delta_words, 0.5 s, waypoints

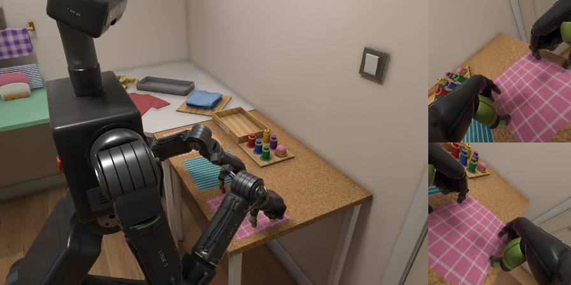R 133 701 712, -7 99 7, 79 1 61, 31, tips 15 15 124, 15 79 125, 6 44 73, -9 40 66, -21 39 59. L 55 701 856, 2 99 -11, -95 -1 -30, 35, tips 15 -12 125, 15 -80 126, 6 -44 74, -10 -40 66, -21 -39 60. Base. Camera 731, -1 52 85, 100 1 0

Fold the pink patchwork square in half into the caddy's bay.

R left 1 down 9 near 2 tipaway 2 cw 6 tipleft 1 open 2t500499500i500501500m500500500r500500500l500500501 L left 5 down 8 tipnear 2 ccw 8 tipright 1 close 1t500499500i500500500m500500500r500500500l500500500 B500500500
